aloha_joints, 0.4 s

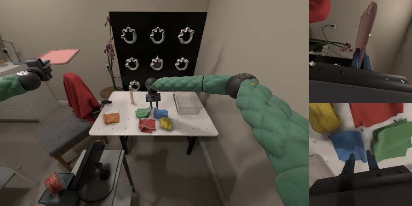R joints 90 17 -104 81 -91 81 -117, 855 32 77, 0 -10 -99, -2 99 -10, 33. L joints 112 88 -112 113 -11 -40 10, 805 668 437, 96 26 11, -11 -2 99, 6. Torso joints 650. Base. Head 2 36. Camera 150 10 644, 80 3 -60, 4 -100 0
[1.950, 1.534, -1.956, 1.964, -0.192, -0.700, 0.169, 0.05, 1.569, 0.304, -1.815, 1.419, -1.590, 1.411, -2.036, 0.30, 0.650, 0.000, 0.000, 0.000, 0.035, 0.630]

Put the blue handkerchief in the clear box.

[1.950, 1.535, -1.956, 1.964, -0.199, -0.700, 0.173, 0.04, 1.517, 0.293, -1.835, 1.390, -1.628, 1.364, -2.041, 0.30, 0.650, 0.000, 0.000, 0.000, 0.034, 0.628]
